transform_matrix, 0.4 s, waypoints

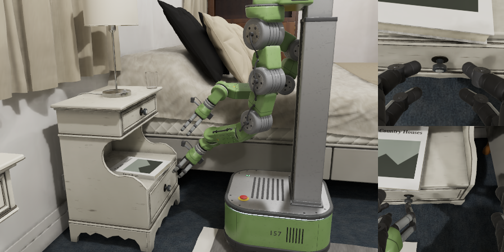R 448 -135 489, 64 0 -77, 0 -100 0, 126, tips 18 -74 147, 18 74 147, -18 74 147, -18 -74 147. L 472 -3 303, 68 0 -73, 0 -100 0, 48, tips 18 33 147, 18 -32 147, -18 -32 147, -18 32 147. Camera 31 1533 968, 23 -94 -26, -97 -24 -2
right matrix: 0.767 -0.001 0.641 0.448 -0.002 -1.000 0.001 -0.135 0.641 -0.003 -0.767 0.489; gripper: 0.126; thumb: 0.018 -0.074 0.147; index: 0.018 0.074 0.147; middle: -0.018 0.074 0.147; ring: -0.018 -0.074 0.147
left matrix: 0.732 0.004 0.681 0.472 0.002 -1.000 0.004 -0.003 0.681 -0.002 -0.732 0.303; gripper: 0.048; thumb: 0.018 0.033 0.147; index: 0.018 -0.032 0.147; middle: -0.018 -0.032 0.147; ring: -0.018 0.032 0.147

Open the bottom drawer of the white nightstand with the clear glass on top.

right matrix: 0.767 -0.001 0.642 0.448 -0.002 -1.000 0.001 -0.134 0.642 -0.003 -0.767 0.434
left matrix: 0.732 0.004 0.681 0.477 0.002 -1.000 0.004 -0.002 0.681 -0.002 -0.732 0.243; thumb: 0.018 0.032 0.147
